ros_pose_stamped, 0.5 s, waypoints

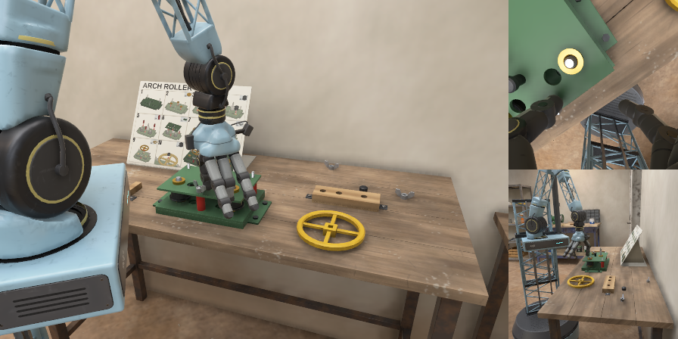R 369 257 102, 1 1 -100, 25 -97 -1, 79, tips 0 -55 176, 30 125 157, 0 47 178, -30 125 157. Base. Camera 244 -537 510, 24 88 -40, 96 -27 -1
pose: {position: {x: 0.3686, y: 0.2567, z: 0.1025}, orientation: {x: -0.992, y: -0.124, z: -0.004, w: 0.003}}
gripper: {position: 0.0786}
thumb: {thumb_x: 0.0000, thumb_y: -0.0552, thumb_z: 0.1761}
index: {index_x: 0.0303, index_y: 0.1248, index_z: 0.1568}
middle: {middle_x: 0.0000, middle_y: 0.0467, middle_z: 0.1776}
ring: {ring_x: -0.0303, ring_y: 0.1246, ring_z: 0.1572}
base: {forward: 0.0000, left: 0.0000, turn_left: 0.000}

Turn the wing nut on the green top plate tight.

pose: {position: {x: 0.3546, y: 0.2488, z: 0.1016}, orientation: {x: -0.992, y: -0.129, z: -0.005, w: 0.001}}
gripper: {position: 0.0582}
thumb: {thumb_x: 0.0000, thumb_y: -0.0419, thumb_z: 0.1749}
index: {index_x: 0.0303, index_y: 0.1248, index_z: 0.1567}
middle: {middle_x: 0.0000, middle_y: 0.0466, middle_z: 0.1777}
ring: {ring_x: -0.0303, ring_y: 0.1239, ring_z: 0.1572}
base: {forward: -0.0006, left: 0.0000, turn_left: 0.000}
